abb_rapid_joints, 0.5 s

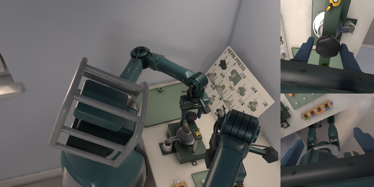R joints 157 31 -112 94 -34 103 -121, 327 -132 512, 0 0 -100, 0 -100 0, 110. L joints 86 70 -77 121 -87 98 146, 379 298 217, 1 -1 -100, -99 -10 -1, 57. Torso joints 409. Base. Camera 121 -436 1151, 3 69 -73, 100 -6 -1
T_ROB_R: MoveAbsJ [156.5,30.8,-111.9,93.9,-34.1,103.5,-121.5], vmax, fine, tool0;
T_ROB_R: g_MoveTo 110.0;
T_ROB_L: MoveAbsJ [85.6,70.4,-76.8,120.7,-86.8,98.0,146.4], vmax, fine, tool0;
T_ROB_L: g_MoveTo 57.4;
Set_torso [408.6];
Set_base [0.0,0.0,0.0];

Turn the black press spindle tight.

T_ROB_R: MoveAbsJ [156.5,30.8,-112.0,93.8,-34.1,103.5,-121.5], vmax, fine, tool0;
T_ROB_L: MoveAbsJ [85.5,70.3,-76.8,120.5,-86.8,98.0,146.6], vmax, fine, tool0;
T_ROB_L: g_MoveTo 36.4;
Set_base [0.1,0.1,0.0];
